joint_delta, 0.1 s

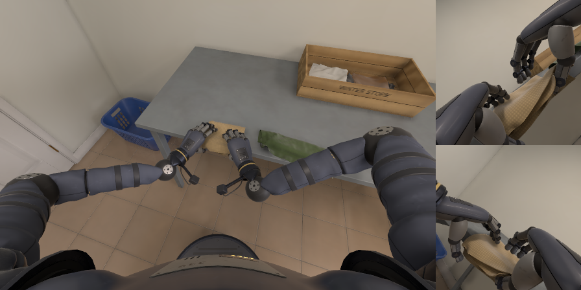R joints 69 31 -125 115 -39 -81 118, 501 -37 14, 70 22 -68, 65 21 73, 49, tips 15 15 125, 21 79 126, 4 80 126, -13 77 122, -27 79 110. L joints 45 41 -90 99 -72 -34 128, 545 34 -12, 61 -46 -64, -51 39 -77, 81, tips 15 2 124, 21 -95 126, 4 -95 125, -13 -95 122, -27 -94 108. Torso joints 652. Base. Head 0 55. Camera 122 0 552, 57 0 -82, 0 -100 0

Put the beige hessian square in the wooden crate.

R503504501511502497494495t500504499i500496499m500499500r500496500l500496500 L502508498516515501485484t500486501i499505501m500504500r500506500l500502501 E500500
